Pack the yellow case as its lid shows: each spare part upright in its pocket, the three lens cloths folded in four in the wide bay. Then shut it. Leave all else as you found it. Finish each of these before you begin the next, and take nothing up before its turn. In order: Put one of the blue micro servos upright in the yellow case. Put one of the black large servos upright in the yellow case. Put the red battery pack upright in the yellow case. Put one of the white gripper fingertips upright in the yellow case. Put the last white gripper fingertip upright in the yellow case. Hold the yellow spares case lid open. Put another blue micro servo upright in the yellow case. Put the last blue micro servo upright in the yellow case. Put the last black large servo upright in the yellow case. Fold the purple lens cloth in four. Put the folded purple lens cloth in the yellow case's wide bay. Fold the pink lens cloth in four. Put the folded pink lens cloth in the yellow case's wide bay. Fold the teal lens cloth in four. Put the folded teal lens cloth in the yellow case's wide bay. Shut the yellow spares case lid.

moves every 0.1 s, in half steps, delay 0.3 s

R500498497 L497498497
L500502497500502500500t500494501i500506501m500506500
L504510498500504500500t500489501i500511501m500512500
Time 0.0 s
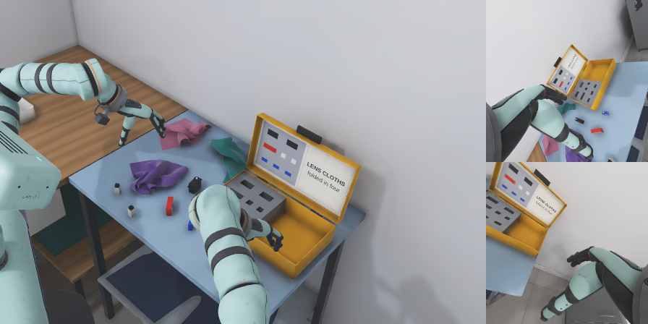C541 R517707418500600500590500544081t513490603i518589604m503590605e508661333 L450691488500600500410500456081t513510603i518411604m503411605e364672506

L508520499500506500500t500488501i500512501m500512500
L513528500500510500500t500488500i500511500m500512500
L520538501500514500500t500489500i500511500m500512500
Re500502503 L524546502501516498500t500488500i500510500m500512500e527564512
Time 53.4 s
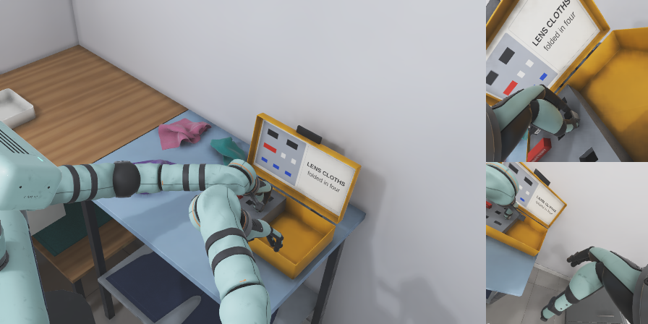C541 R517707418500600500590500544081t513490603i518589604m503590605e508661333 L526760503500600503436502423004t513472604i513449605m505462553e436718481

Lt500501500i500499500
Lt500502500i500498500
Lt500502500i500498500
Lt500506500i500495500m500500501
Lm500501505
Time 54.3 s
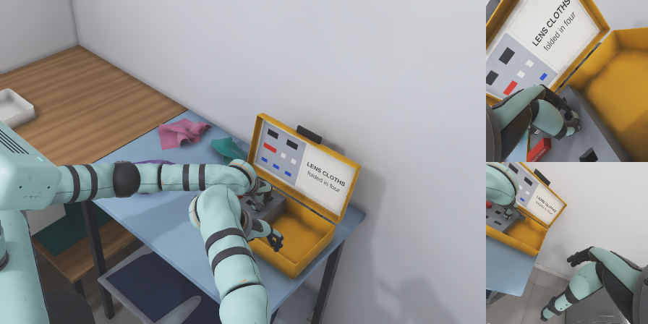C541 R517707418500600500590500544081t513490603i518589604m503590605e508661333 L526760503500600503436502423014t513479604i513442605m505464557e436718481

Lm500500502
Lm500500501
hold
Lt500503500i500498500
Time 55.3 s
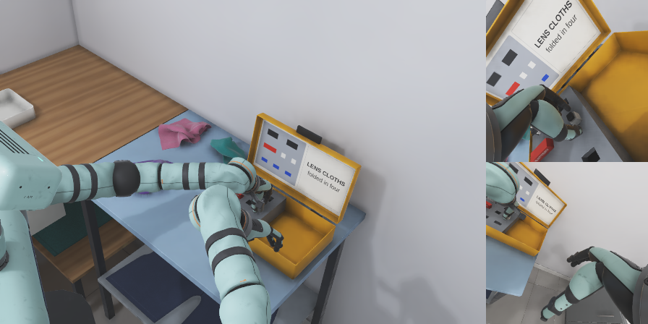C541 R517707418500600500590500544081t513490603i518589604m503590605e508661333 L526757503500600503436502423021t513484604i513438605m505464562e436717481

L450464511500512500500e456502541
L425478516499518502500
L410490519499524502500
L404496522497526500500
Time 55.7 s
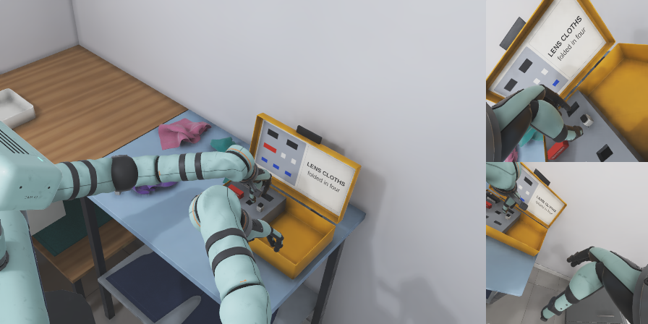C541 R517707418500600500590500544081t513490603i518589604m503590605e508661333 L523747504500600503433502426021t513485604i513437605m505464562e430716487

L403498521497526500500
L404498519499524502500
L405498521497524503500
L404498522497526503500
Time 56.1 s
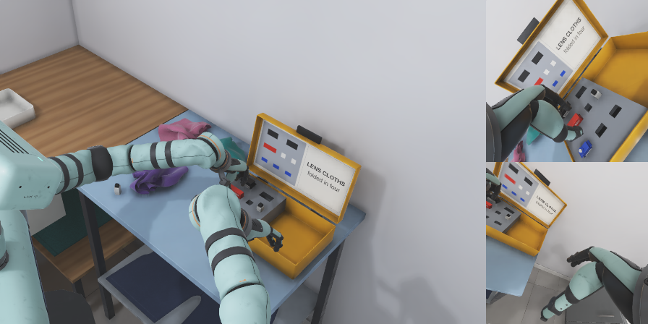C541 R517707418500600500590500544081t513490603i518589604m503590605e508661333 L503745508501600502421502439021t513485604i513437605m505464562e408720499

L403498521499526502500
L403498521499526502500
L404498519499526502500
L404496519499524502500
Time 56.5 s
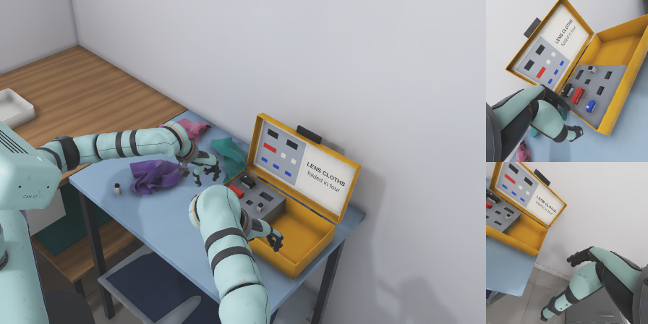C541 R517707418500600500590500544081t513490603i518589604m503590605e508661333 L482745513501600502411502455021t513485604i513437605m505464562e385717505

L404496519499524502500
L404498519497526503500e413474486
L404498522497526503500e421486479
L404498522499524502500e426494473
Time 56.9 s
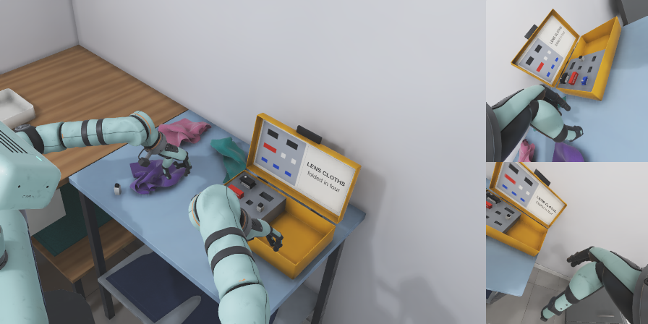C541 R517707418500600500590500544081t513490603i518589604m503590605e508661333 L461745518501600502404501473021t513485604i513437605m505464562e363710505

L403498521499524502500e436500471
L404498519499524502500
L408504520499524502500
L418512518499522502500
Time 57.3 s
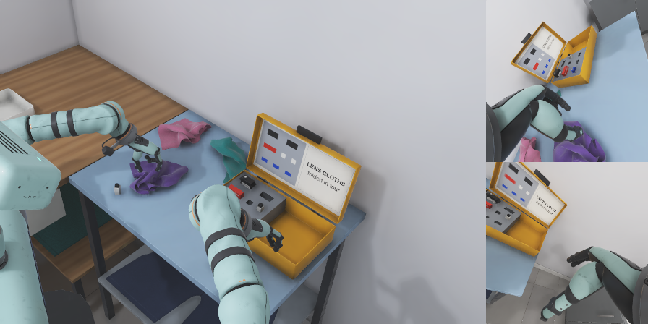C541 R517707418500600500590500544081t513490603i518589604m503590605e508661333 L440745522501600501400501492021t513485604i513437605m505464562e346709499

L441528511499516502500
L467542506499508502500
L485546503
L496544499
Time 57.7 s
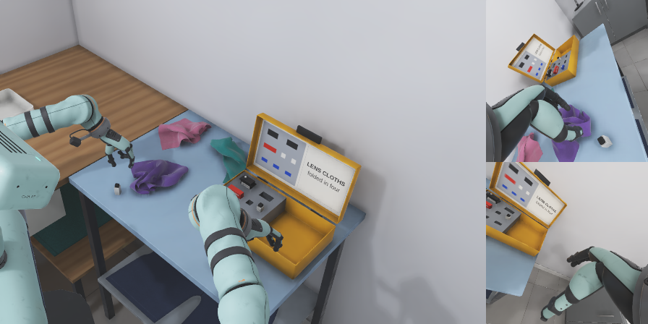C541 R517707418500600500590500544081t513490603i518589604m503590605e508661333 L422748527501600500400501509021t513485604i513437605m505464562e337712492

L497534497502500501500
L498522496
L500510497
hold
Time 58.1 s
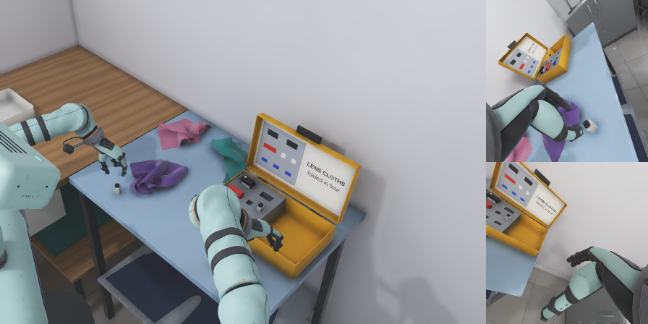C541 R517707418500600500590500544081t513490603i518589604m503590605e508661333 L419758527500600499401500511021t513485604i513437605m505464562e337717490

hold
hold
hold
hold
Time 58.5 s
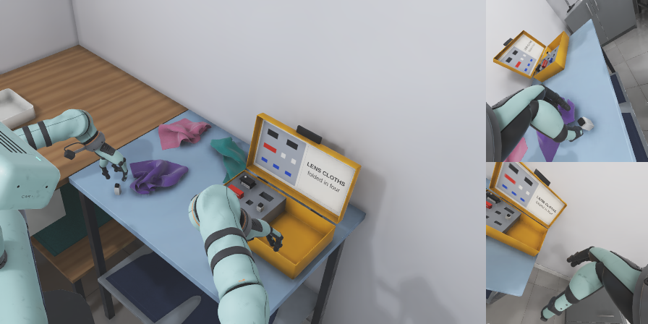C541 R517707418500600500590500544081t513490603i518589604m503590605e508661333 L419761527500600500401500511021t513485604i513437605m505464562e337718490

hold
L500496497
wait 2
L500502497
L500510497
L498518496
L498522496
L500524497
L500524497
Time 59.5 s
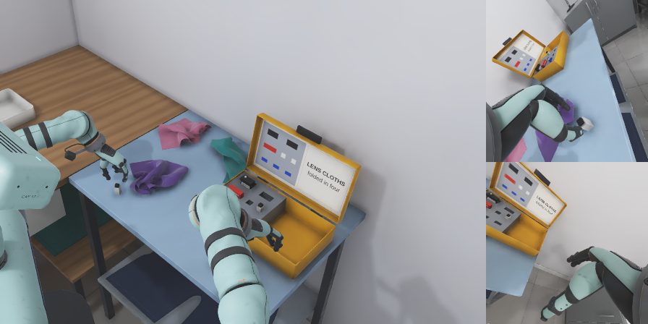C541 R517707418500600500590500544081t513490603i518589604m503590605e508661333 L419763527500600500401500511021t513485604i513437605m505464562e338720489

L500520497
L500514497
hold
hold
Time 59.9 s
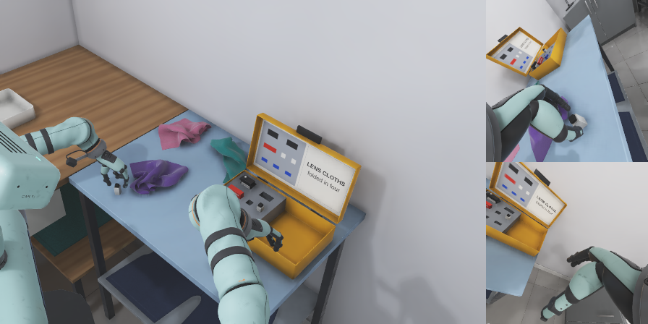C541 R517707418500600500590500544081t513490603i518589604m503590605e508661333 L419769527500600500401500511021t513485604i513437605m505464562e339723488

hold
Lt500494500i500505500
hold
Li500505500
Lt500495500i500505500
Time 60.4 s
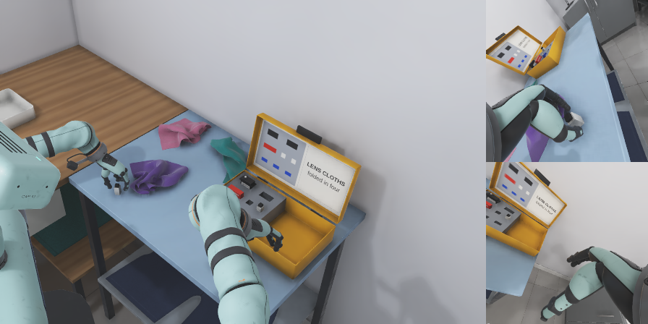C541 R517707418500600500590500544081t513490603i518589604m503590605e508661333 L419770527500600500401500511021t513484604i513437605m505464562e339724488

Lt500496500i500505500
Lt500496500i500506500
Lt500496500i500506500
Lt500496500i500506500
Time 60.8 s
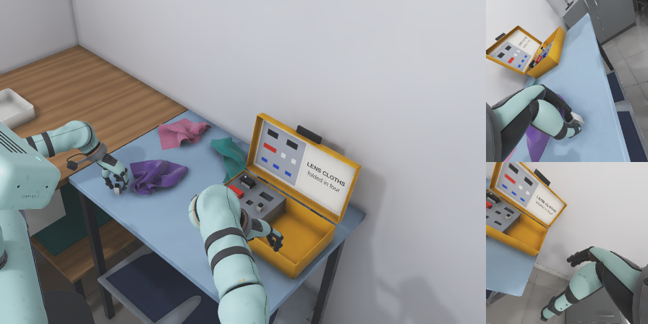C541 R517707418500600500590500544081t513490603i518589604m503590605e508661333 L419770527500600500401500511011t513478604i513444606m505464562e339724488

Lt500499500i500502500
Lt500494498i501507497
Lt501487496i502513495m500500497
Lt502483494i503516493
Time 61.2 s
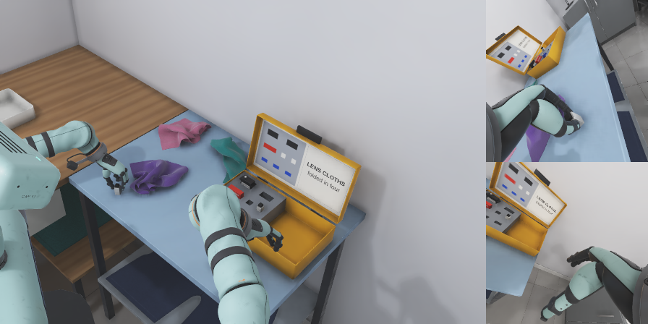C541 R517707418500600500590500544081t513490603i518589604m503590605e508661333 L419770527500600500401500511006t513475605i513449606m505464562e339724488

Li503515494
Li503516494m500500497
hold
Lm500500497
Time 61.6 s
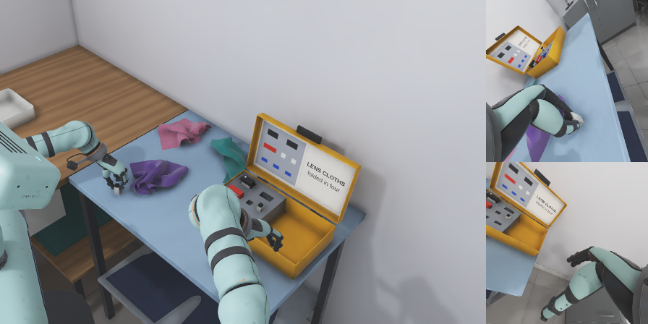C541 R517707418500600500590500544081t513490603i518589604m503590605e508661333 L419770527500600500401500511004t513474604i513451605m506464559e339724488

hold
L500492497500498500500m500500497
L500482497500496500500e498500499
L500472497500492500500
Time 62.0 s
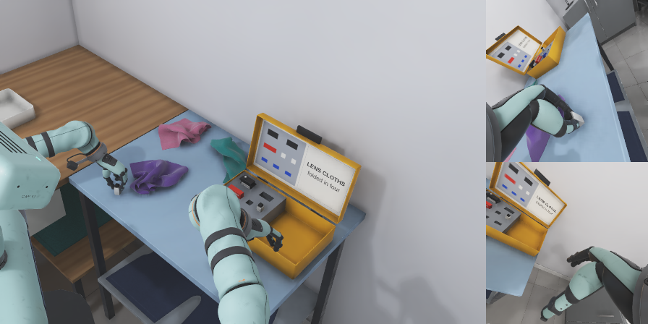C541 R517707418500600500590500544081t513490603i518589604m503590605e508661333 L419770527500600500401500511004t513473604i514450606m506463556e339724488

L500462497500490500500
L498448499500488500500m500499499
L497438497500484500500
L503430497500480500500
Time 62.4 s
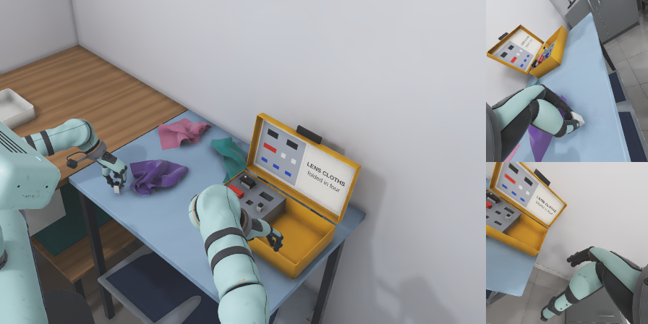C541 R517707418500600500590500544081t513490603i518589604m503590605e508661333 L419765527500600500400500506004t513473604i514450606m506463554e338722488

L508426496500478500500
L524436493500478500500
L547458490500480500500
L567478485500480500500e540482533
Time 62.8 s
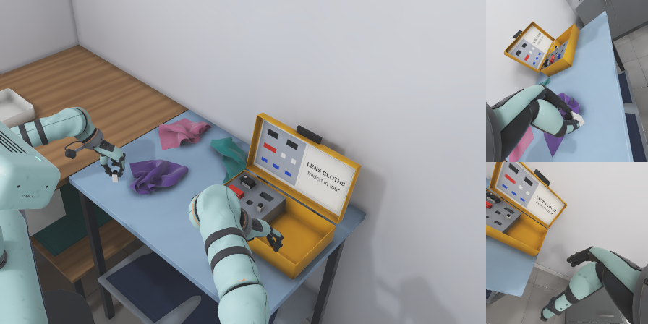C541 R517707418500600500590500544081t513490603i518589604m503590605e508661333 L420753527500600500400500493004t513473604i514450606m506462553e334712490

L579490482501482498500
L585496482501482498500
L585496482501482498500
L585494482501482498500e576504531
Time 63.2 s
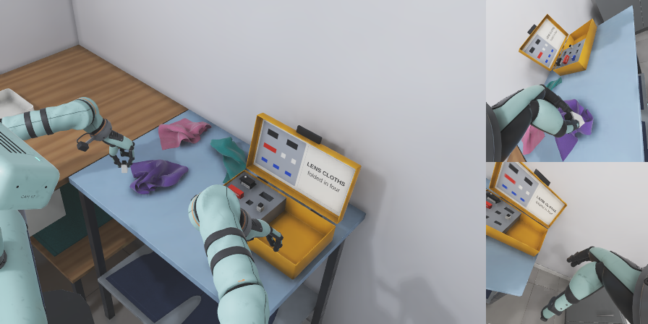C541 R517707418500600500590500544081t513490603i518589604m503590605e508661333 L431745525499600500403499478004t513473604i514450606m506462553e342707497

L585494482500482497500
L586496483500482497500
L586498483501482498500
L588496481501482498500
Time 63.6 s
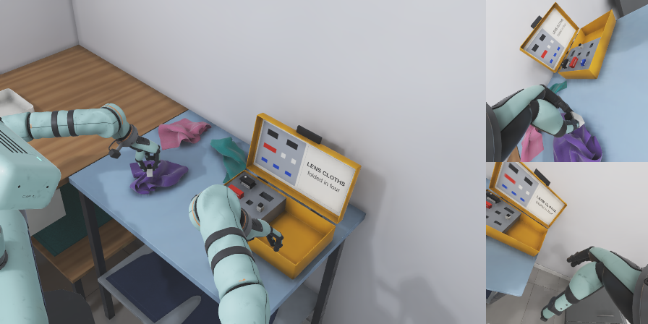C541 R517707418500600500590500544081t513490603i518589604m503590605e508661333 L453745521499600500407499463004t513473604i514450606m506462553e358706504

L587496479501484498500
L587496479501484498500t503484495
L586496480501482498500
L586496480501482498500
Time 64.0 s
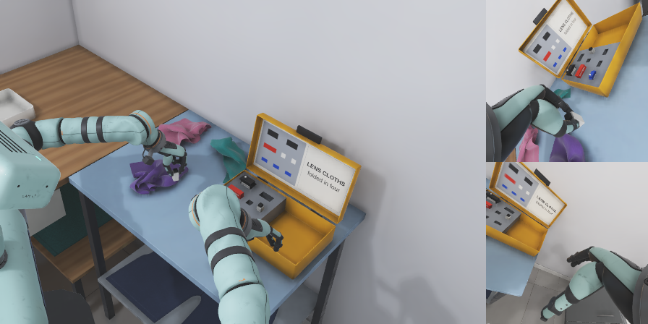C541 R517707418500600500590500544081t513490603i518589604m503590605e508661333 L472745518500600500413499450004t513473604i514450606m506462553e378712507

L587496479501482498500
L587496479503482500500
L587496479502484501500
L587496479500484500500
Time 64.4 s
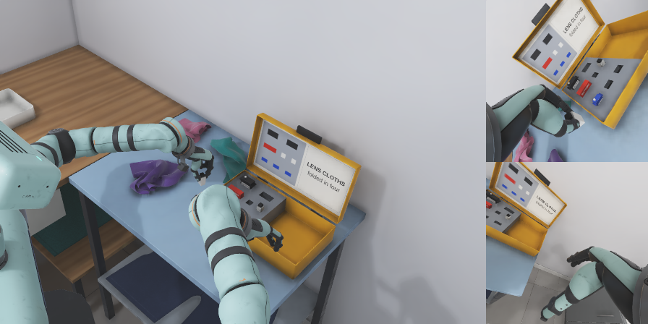C541 R517707418500600500590500544081t513490603i518589604m503590605e508661333 L491745515500600499421500438004t514473604i514450606m506462553e399716503

L587496479501482498500
L575502481503484500500
L554514485503490500500
L533526488501494498500
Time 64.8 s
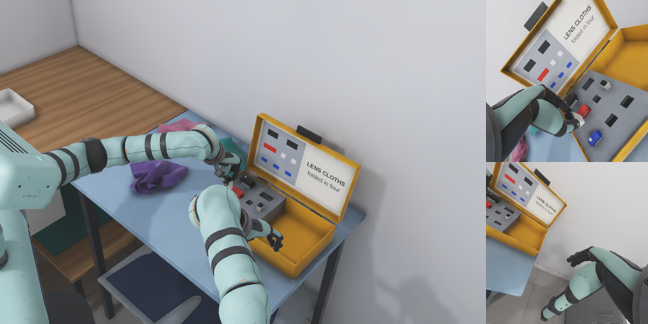C541 R517707418500600500590500544081t513490603i518589604m503590605e508661333 L511745512499600499431499428004t514473604i514450606m506462553e421715495

L514534493
L502532494501500498500
L498526496
L497516497
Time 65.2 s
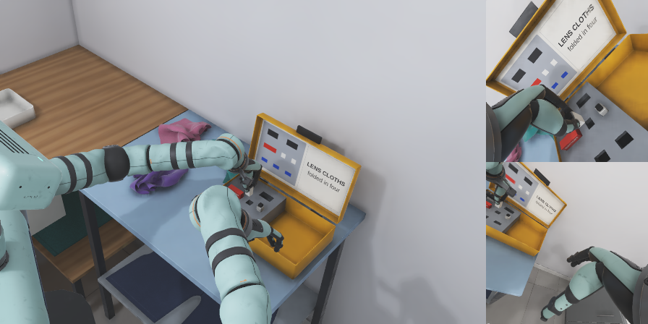C541 R517707418500600500590500544081t513490603i518589604m503590605e508661333 L519750510499600499435499424004t514473604i514450606m506462553e429715489

hold
hold
hold
hold
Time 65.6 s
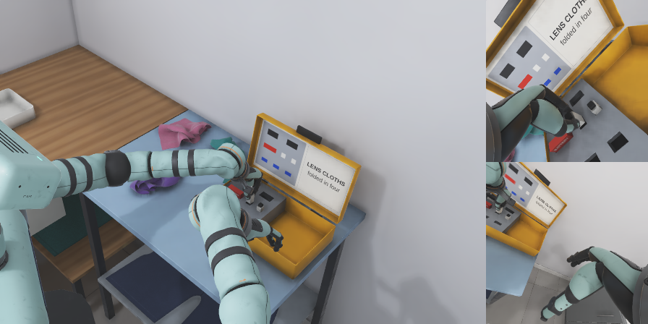C541 R517707418500600500590500544081t513490603i518589604m503590605e508661333 L519755510500600500435500424004t514473604i514450606m506462553e429717488

L498498499504498498500
L497500497507498498500
L497498497508498499500
L497498497507498501500
L497500497
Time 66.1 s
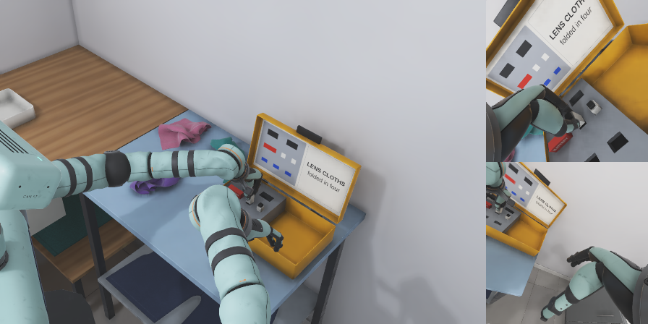C541 R517707418500600500590500544081t513490603i518589604m503590605e508661333 L519756510501600502436502423004t514473604i514450606m506462553e429717488

L497502497
L498504499
L498504499
L497506497
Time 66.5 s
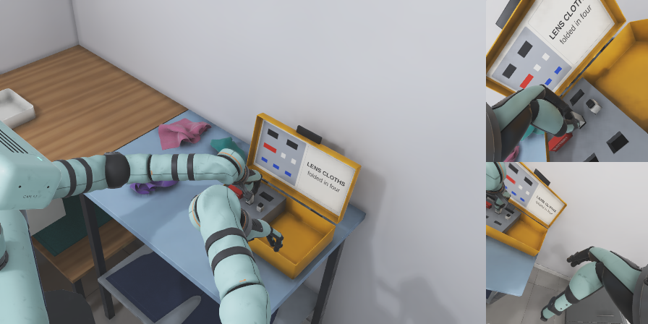C541 R517707418500600500590500544081t513490603i518589604m503590605e508661333 L519756510500600506436504423004t514473604i514450606m506462553e429718488

L497506497
L498506499
L498506499
L498504499
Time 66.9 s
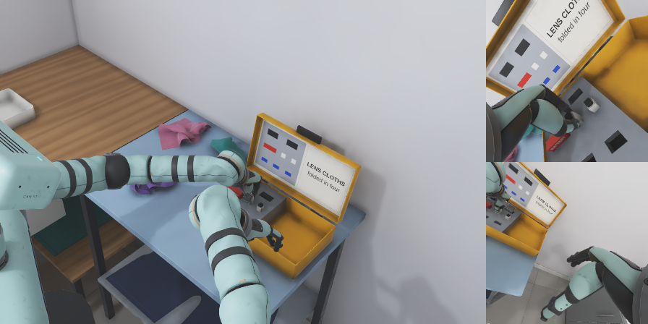C541 R517707418500600500590500544081t513490603i518589604m503590605e508661333 L519758510500600506436504423004t514473604i514450606m506462553e428718487

L497502497
L497500497
hold
hold
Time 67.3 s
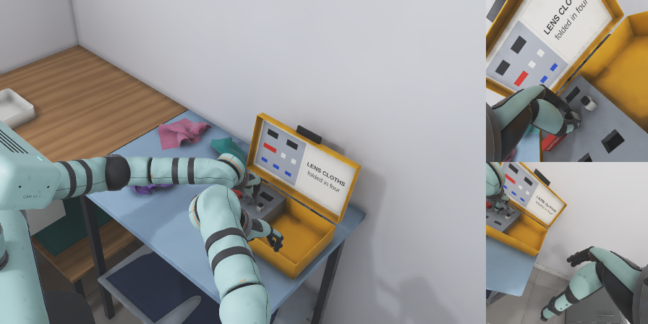C541 R517707418500600500590500544081t513490603i518589604m503590605e508661333 L519760510500600506436504423004t514473604i514450606m506462553e429719487

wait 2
Lt501492498i500508497
Lt501500500i500501500
Lt500501500i500499500
Lt500501500i501499500
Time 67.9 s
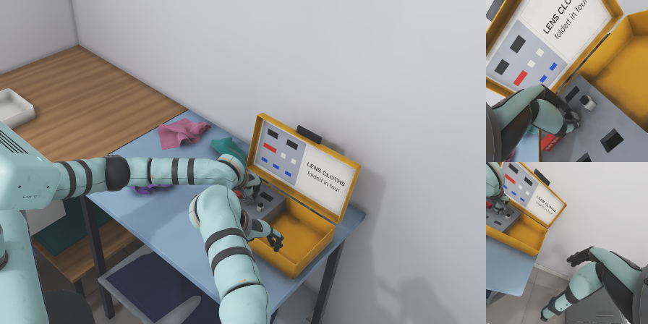C541 R517707418500600500590500544081t513490603i518589604m503590605e508661333 L519760510500600506436504423004t514473604i514450606m506462553e429719487

Lt500502500i500498500
Lt500503500i500498500
Lt499507500i499492500m500501503
Lt499508500i499494500m500500505
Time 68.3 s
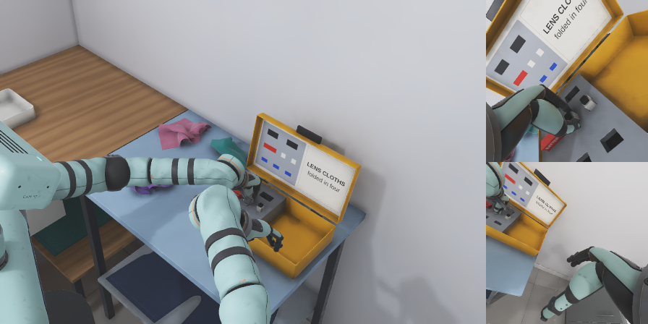C541 R517707418500600500590500544081t513490603i518589604m503590605e508661333 L519760510500600506436504423007t514475605i514448606m506462553e429719487

Lt498508500m500500505
Lm500500505
Lt499504500m500500504
Li500500499m500500503
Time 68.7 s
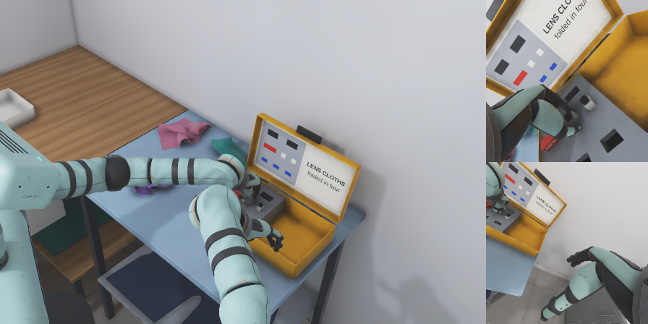C541 R517707418500600500590500544081t513490603i518589604m503590605e508661333 L519760510500600505436504423017t513481604i513441606m506463557e429719487

hold
Lt499501500
Lt499500500m500500501
Lt500499500
